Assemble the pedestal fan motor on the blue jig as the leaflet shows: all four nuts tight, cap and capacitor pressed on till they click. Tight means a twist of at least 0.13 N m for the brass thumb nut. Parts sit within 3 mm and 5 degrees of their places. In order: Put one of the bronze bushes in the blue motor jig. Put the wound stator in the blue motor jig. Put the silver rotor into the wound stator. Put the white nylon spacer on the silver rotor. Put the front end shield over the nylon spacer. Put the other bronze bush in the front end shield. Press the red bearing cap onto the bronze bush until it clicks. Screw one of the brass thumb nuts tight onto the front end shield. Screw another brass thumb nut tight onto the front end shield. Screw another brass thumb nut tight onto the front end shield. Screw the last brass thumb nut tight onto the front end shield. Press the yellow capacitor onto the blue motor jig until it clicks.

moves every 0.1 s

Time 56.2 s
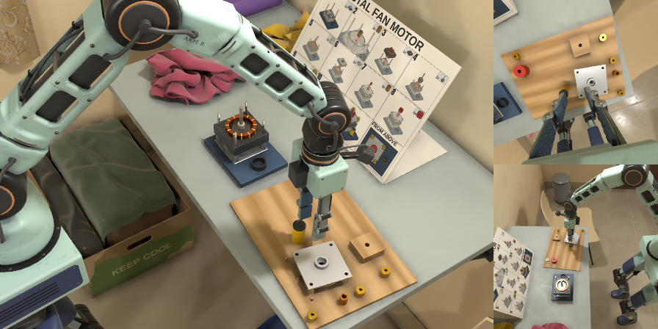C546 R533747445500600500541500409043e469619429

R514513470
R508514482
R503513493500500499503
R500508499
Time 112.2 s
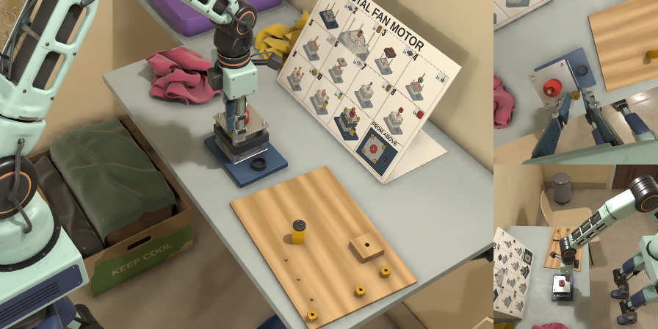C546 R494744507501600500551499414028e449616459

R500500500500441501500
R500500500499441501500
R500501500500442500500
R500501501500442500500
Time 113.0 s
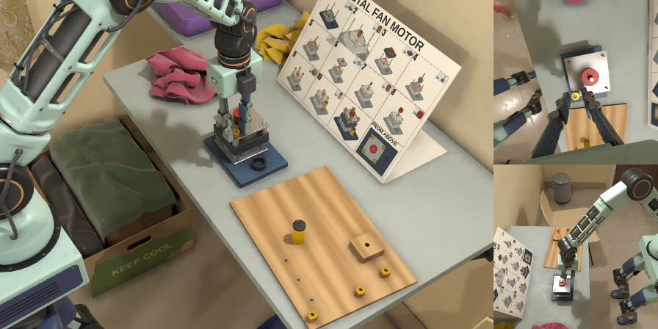C546 R494744508501600500573499568028e461618448

R500500500500441501500
R500500500500441501500
R500500500500442500500
R500500501500442500500
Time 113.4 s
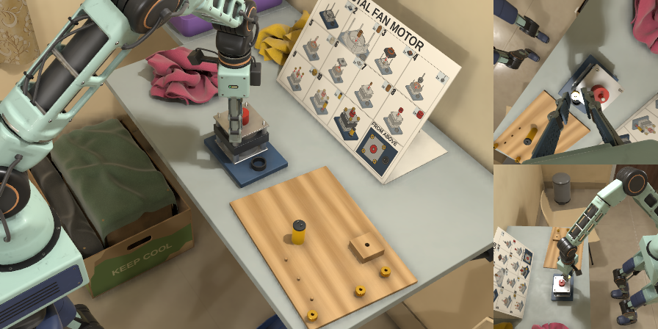C546 R494744508501600500494500600028e467621442

R499500500500447500500
R500500500500455500500e513510488
R500500500500467500500
R501501500500480500472
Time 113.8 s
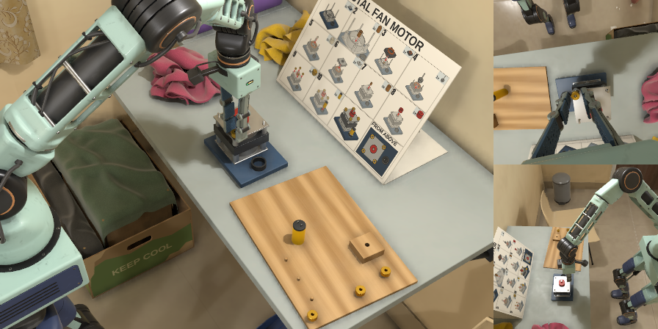C546 R494744508501600500432501574028e472625437

R500501500500490500500
R500500500
hold
hold
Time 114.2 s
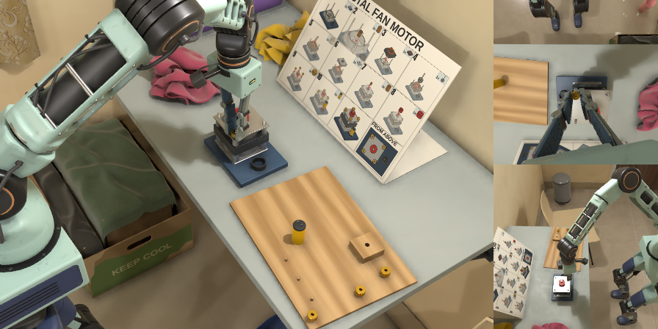C546 R494744508501600500426501567018e473625437

hold
R500499500500504500500
R500500500500523500500
R500500500500543500500
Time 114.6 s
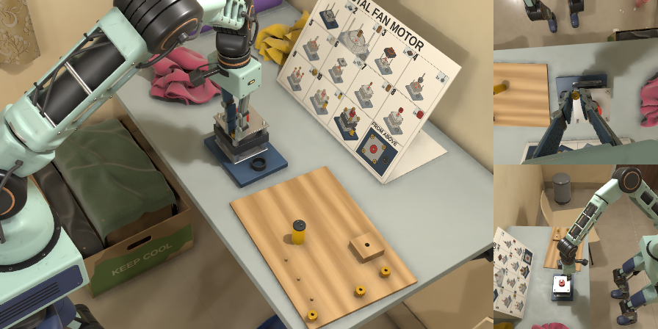C546 R494744508501600500437501578018e472625438

R500500500500554500500
R499500500500558500500
R499500500500558500500
R499500500500558500500
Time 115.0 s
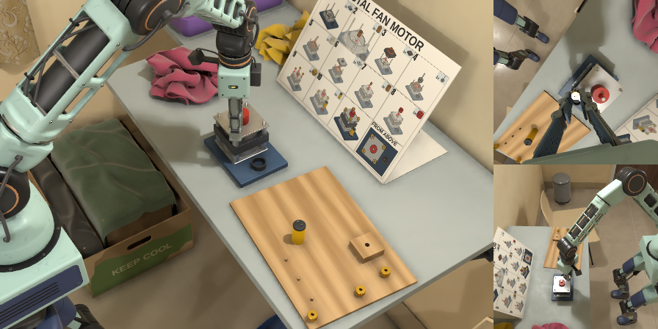C546 R494744507500600500516500599018e466621443

R500499500500559499500
R500499501500559499500
R500499501500559500500
R500499501500558500500
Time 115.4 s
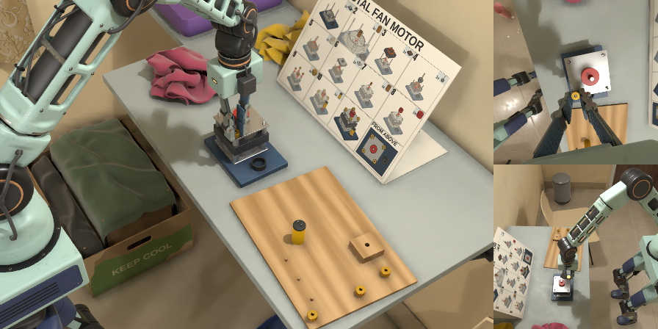C546 R494745507500600500587500549018e460618449

R500499501500559499500
R500499501500558499500
R500499501500558500500
R500499501500559500500
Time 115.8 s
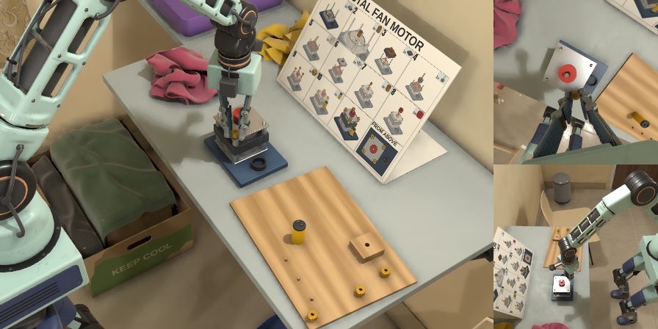C546 R494745507500600500593500464018e454616455

R500499501500559499500
R500499501500559499500
R500499501500559499500
R501499501500558499500
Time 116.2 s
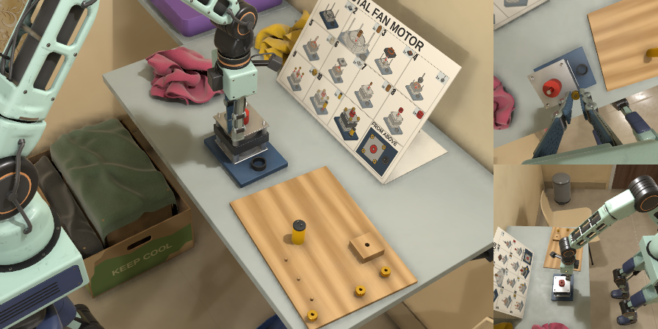C546 R494745507500600500529500404018e448616461

R501499501500559499500
R501499500500559500500
R501499500500559500500
R500499500500559499500
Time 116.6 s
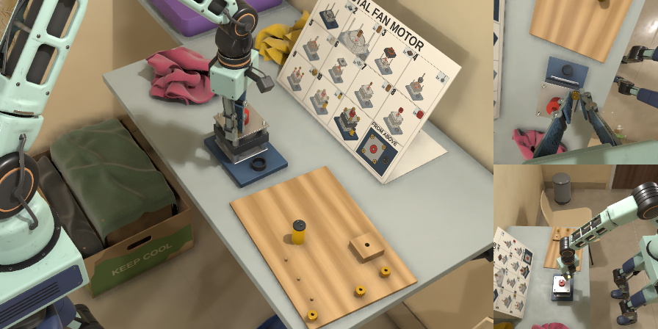C546 R494745507500600500444500417018e442617466

R500499500499559499500
R500499500499559499500
R500499500500559500500
R500499500500558500500
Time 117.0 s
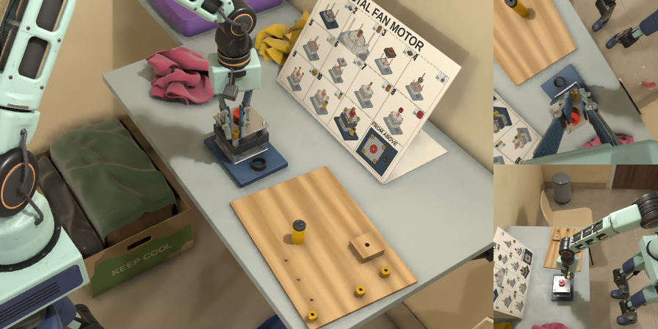C546 R494745507500600500400500491018e436619473

R500499500500559499500
R500500500499559499500
R500500500500557500500
R500500500500552500500
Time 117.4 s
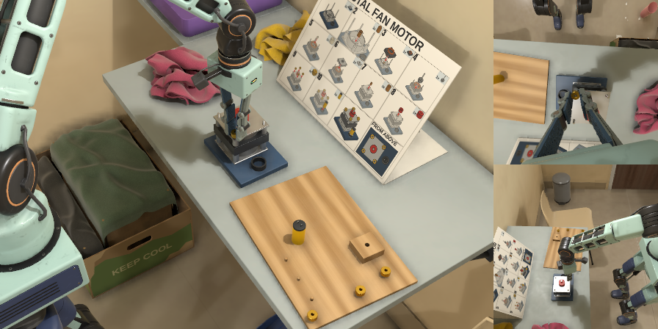C546 R494745507500600500430501571018e431622479

R499500500500533500500e488508512
hold
hold
hold
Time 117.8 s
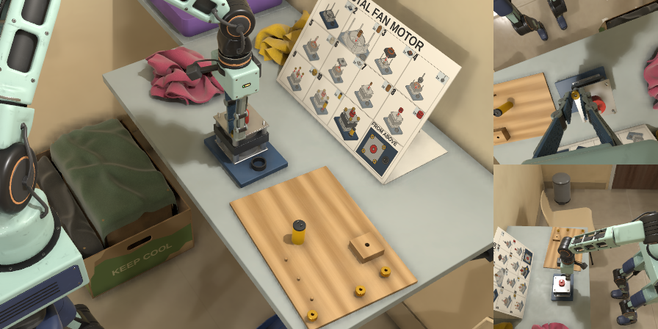C546 R494745507500600500453501588018e428624482

R499500500500500500510
R499500500500500500509
hold
R500500500
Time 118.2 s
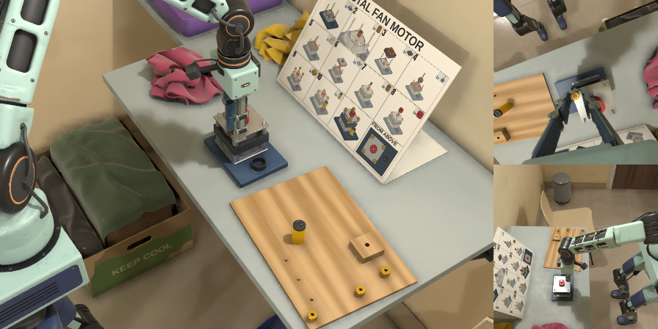C546 R494745507501600500453501588027e427624482

hold
hold
R500494500500499500500e496500501
R501488499500497500500e492499502
R506485494500493500500
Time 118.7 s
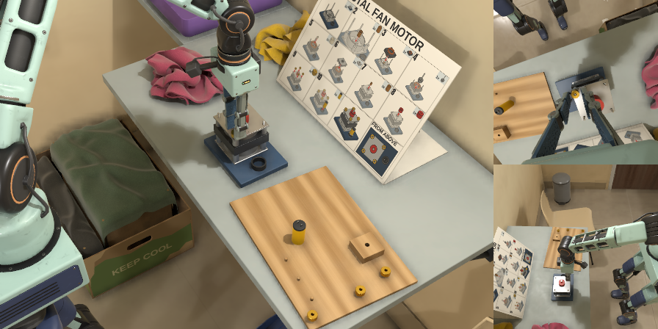C546 R494742507501600500452501587027e426624482

R513487487499487500500
R523494477499474500500
R530503470500461500503
R533507467500453501503
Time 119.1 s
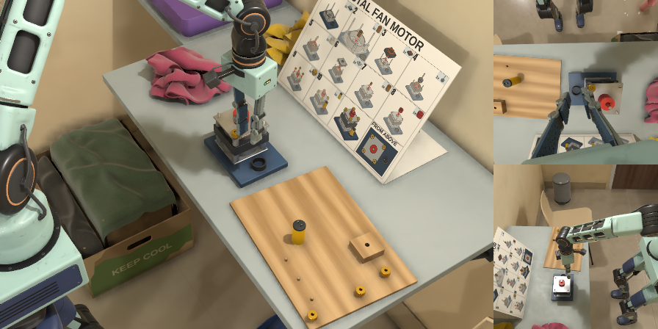C546 R503740498501600499422501563027e434621477

R533506467500449500500
R533506467500447500500
R533506467500447500500
R533507467500447500500
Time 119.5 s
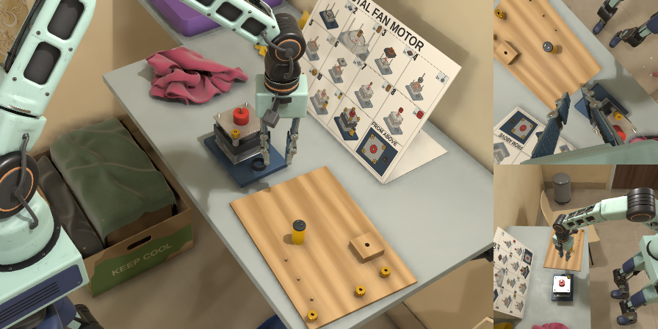C546 R518742484500600499400500490030e449621467

R533506467500447500500
R532506467500448500500
R532506466501447500503
R533506466501447500500
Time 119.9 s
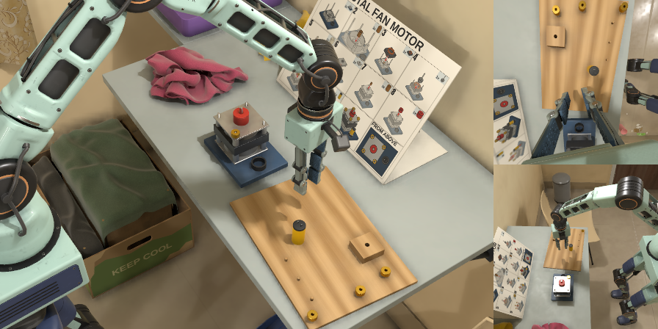C546 R532745470500600499438499421032e463624455

R533506467500448500500
R533507468500447499500
R533507467500447499500
R533506466500447500500
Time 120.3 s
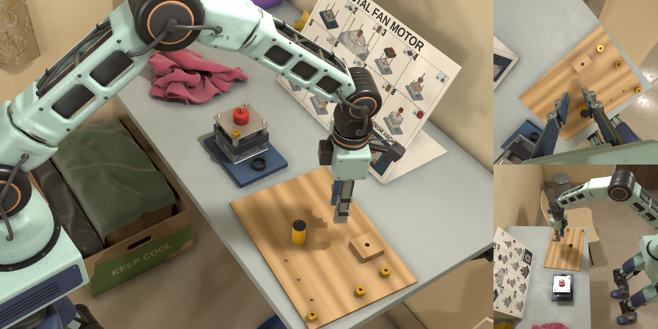C546 R547748455500600499513499401033e475630441

R533506467500448500500
R534507466501454499500
R534508466500462499500
R528513471500476500500
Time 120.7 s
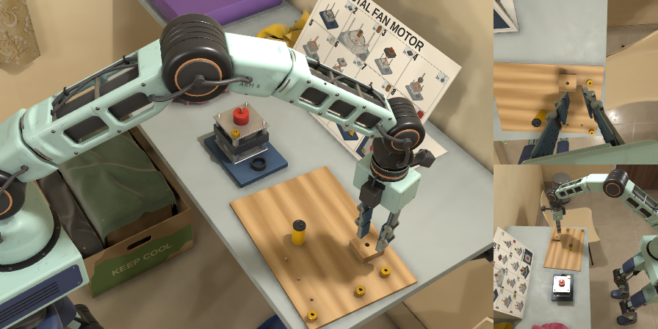C546 R562751440500600500574500432033e485641428

R521518480500489500500
R512519489500496499500
R504515497
R500508500
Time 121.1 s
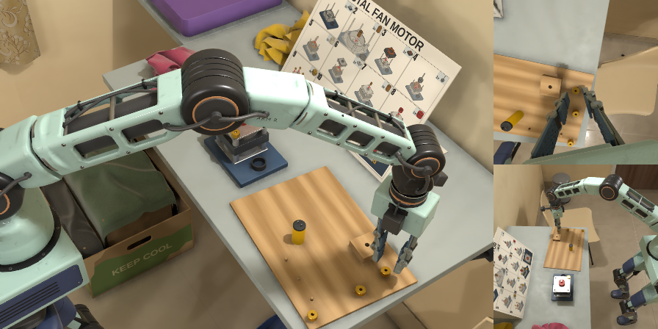C546 R568758435500600500580500441033e490650424

R500502500
hold
hold
R500500500
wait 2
R500503500
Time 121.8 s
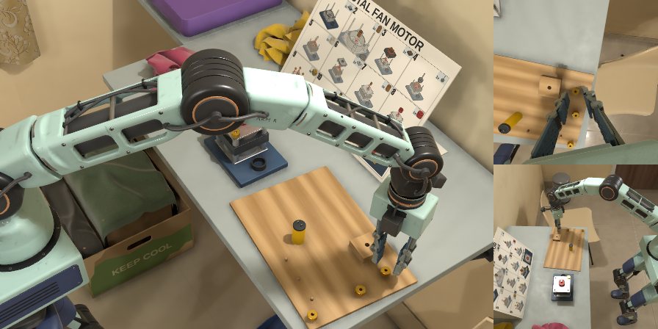C546 R568759435500600500580500440033e490650425

R500507500
R500512500
R500515500
R500514500
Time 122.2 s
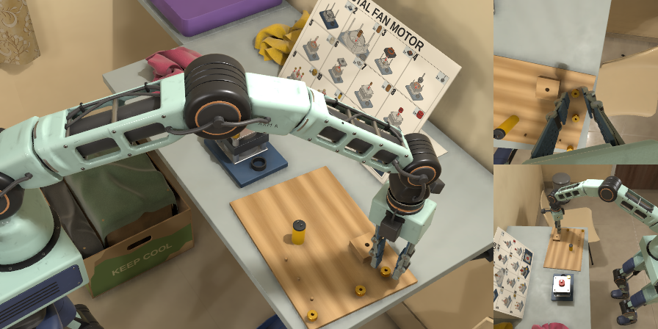C546 R568764435500600500580500440033e491653425

R500509500
hold
hold
R500500500
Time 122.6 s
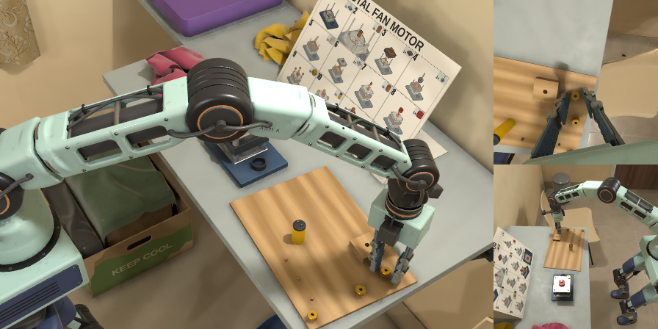C546 R568766435500600500580500440033e492654425

R500501500500500500492
hold
R500501500
hold
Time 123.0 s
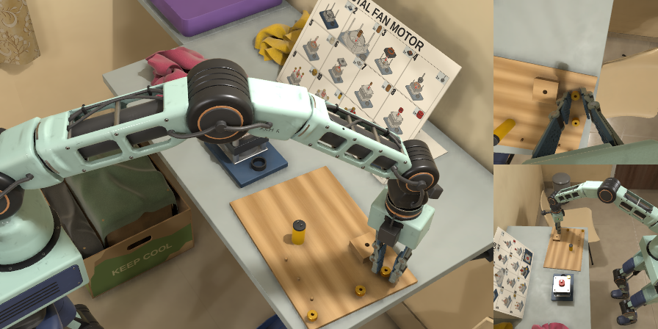C546 R568766435500600500580500440025e492654425

R500500500500500500475
hold
hold
hold
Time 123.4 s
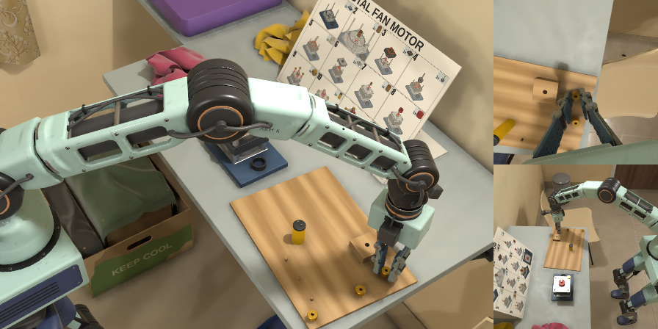C546 R568766435500600500580500440018e492654425

hold
hold
R500493501
R498485503500498500500
R492478511500492500500
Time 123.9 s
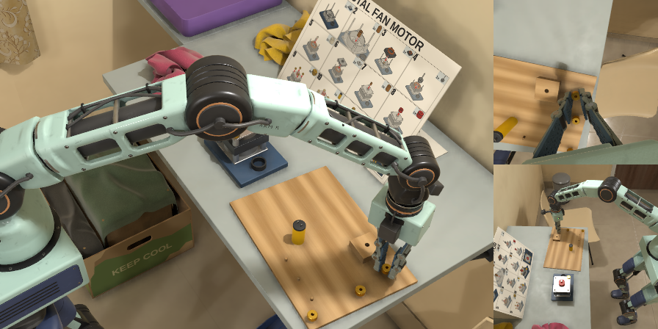C546 R568763435500600500581499441018e491652425

R486476521500485500500
R478480532500472500500
R472486540499460500500
R470488544499454501500
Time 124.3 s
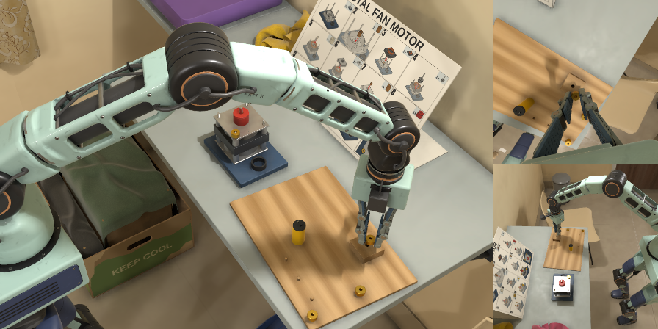C546 R559755448502600500598498478018e485640428

R470488545500453501500
R470488544500451501500
R470488543500451501500
R469488545500451501500
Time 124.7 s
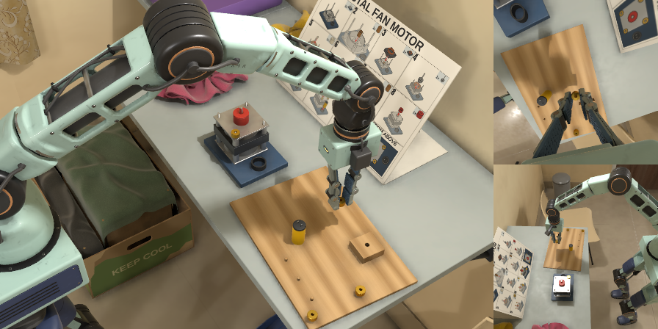C546 R545749468501600500587499550018e480632432

R469489545500451501500
R470489544500451501500
R469489544500451501500
R470488545501452500500
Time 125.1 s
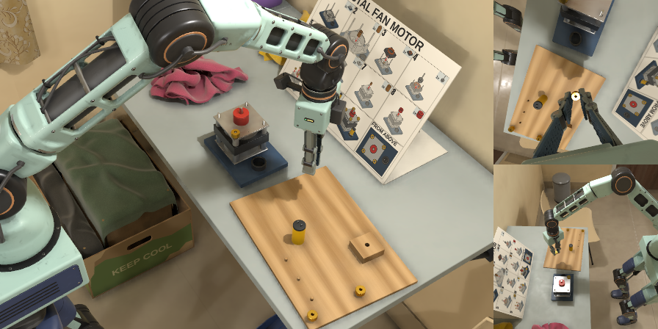C546 R532744487501600499529500596018e476629436

R470488544501452500500
R469489544500452501500
R469489544500451501500
R470489544500451500500
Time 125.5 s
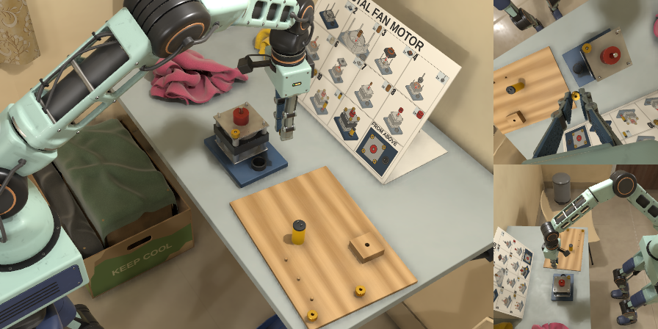C546 R518739506501600500457500590018e475629441

R470488544501453500500
R469489544501460500500
R471491542500469500500
R475498536500482500500
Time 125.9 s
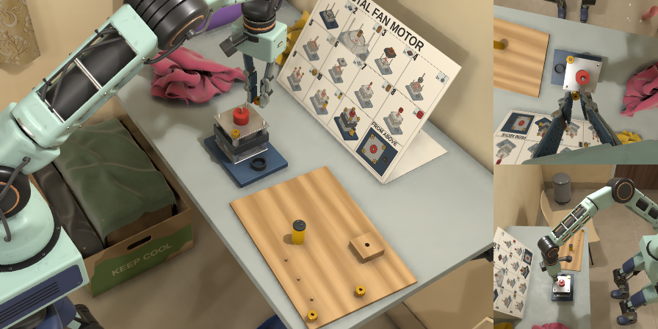C546 R505734525501600500413501550018e473631449

R482506526500493501500
R491512514501498501500
R497514505
R499509500
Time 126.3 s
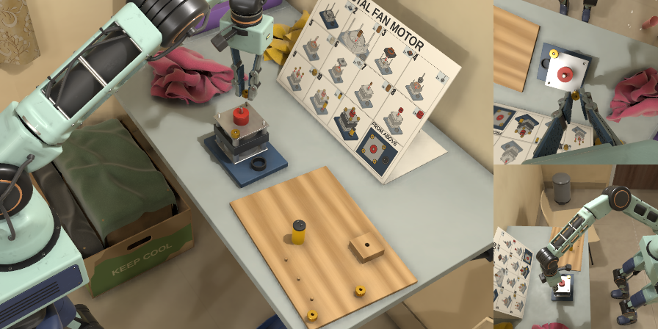C546 R499739533500600500410500544018e473635455

hold
hold
hold
hold
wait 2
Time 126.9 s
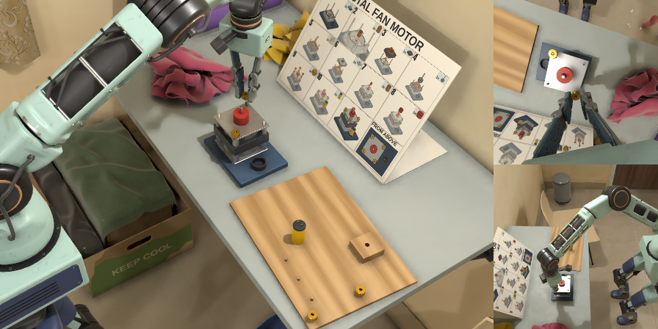C546 R499739533500600501410500544018e473635454

R501502500
R501504500
R500507500
R500509500
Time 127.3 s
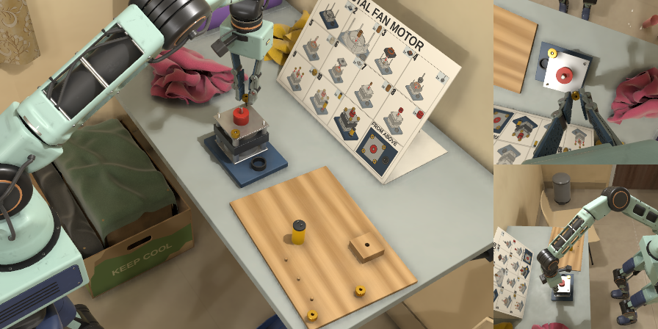C546 R499741533500600501410500544018e474636455

R500509500
R500507500
hold
hold
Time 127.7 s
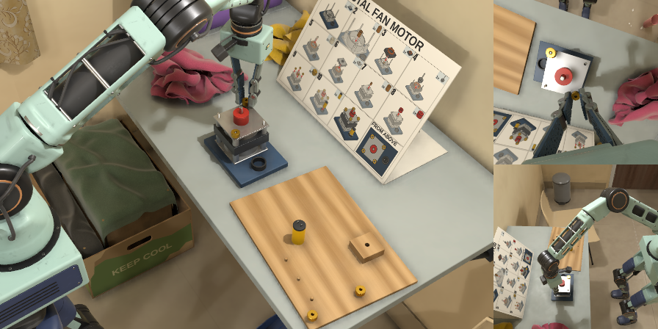C546 R499744533500600501410500544018e474638455

R500501500500524499500
R500501500500549499500
R500501500500558500500
R501501499500558500500
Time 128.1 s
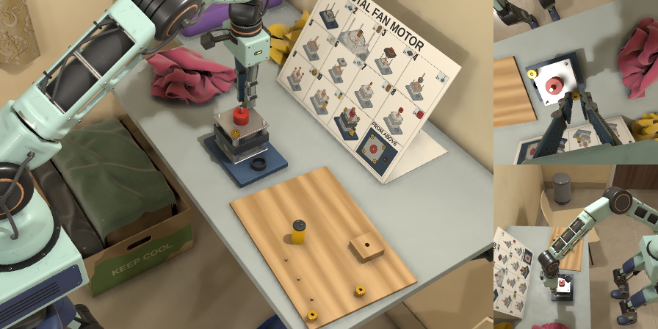C546 R499744532501600501459499591018e471635458

R500501499500559500500
R500500499500559500500
R500500499499558500500
R500500499500558500500
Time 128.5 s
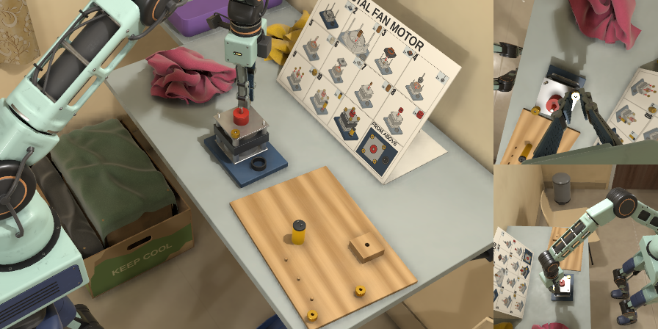C546 R499744532501600501545499589018e465631462

R500500499500559500500
R500500499500559501500
R500500499500558500500
R499500499499558500500
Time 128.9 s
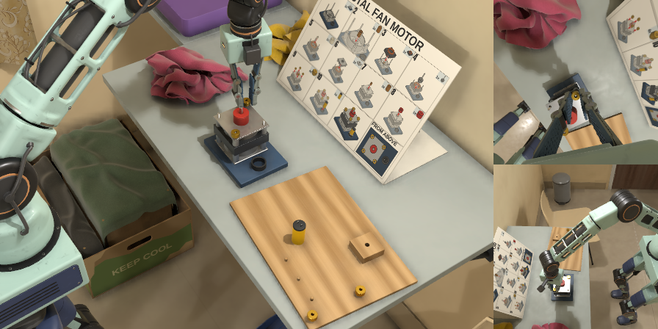C546 R499744532501600501598499521018e459629467

R499500499499559501500
R499500499500559501500
R499500499500558500500
R499500500499558500500
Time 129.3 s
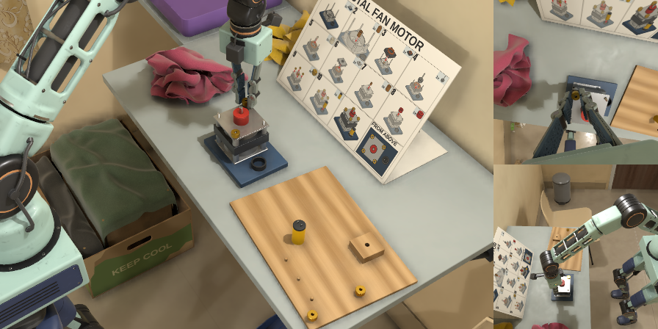C546 R499744532501600501577500437018e454628471

R499500500500559501500
R499500500500559501500
R499500500500559500500
R499500500500559500500
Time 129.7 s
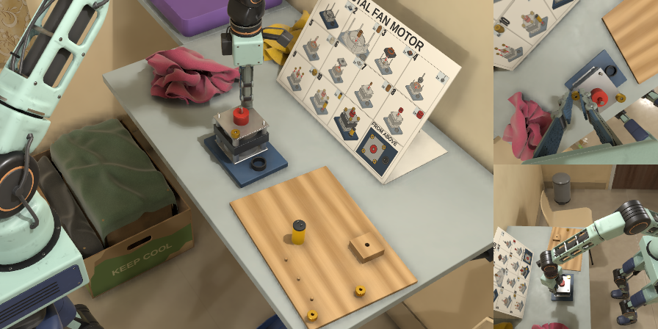C546 R500744532501600500500500400018e448629476

R499500500500559500500
R499500500500559500500
R500500500500558500500
R500500501500559500500
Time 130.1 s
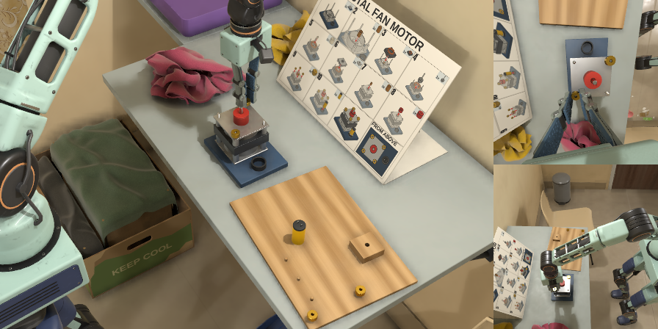C546 R500744532501600500422501438018e442631481

R500500501500559500500
R500500500500558500500
R500500500500558500500
R500500500500559500500
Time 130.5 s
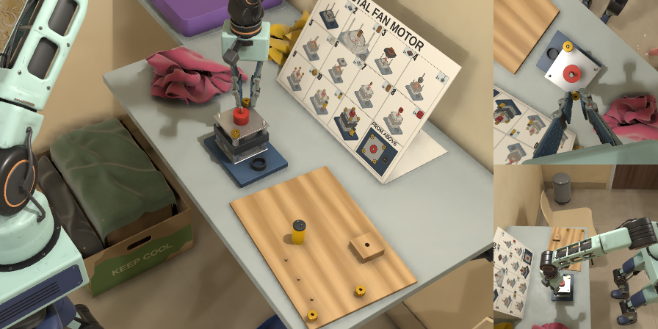C546 R500744532501600500402501522018e437633486

R500500500500558500500
R500500500500554500500e487510511
R501500500500534500500
R500500500500512500500
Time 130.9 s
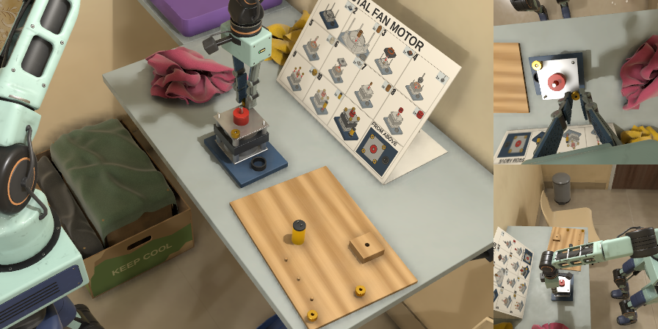C546 R500744531501600500434501575018e432637490

hold
hold
R500500500500500500510
R501500500500500500509
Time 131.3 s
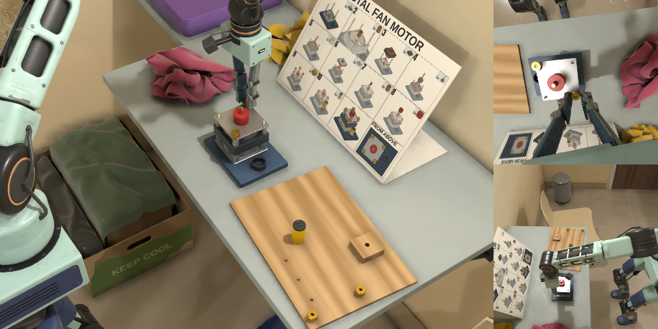C546 R500744532501600500435501576025e432637490

hold
hold
R499500500500497500500
R499500500500480500500
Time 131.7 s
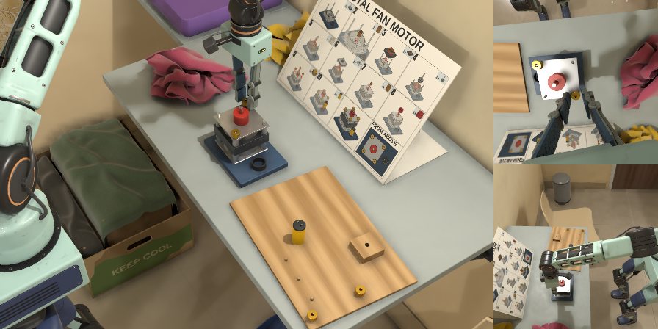C546 R500744532501600500430501572027e433637490

R500500500500462500500
R500500500500451500500
R500499500500444500500
R500499500500442500500
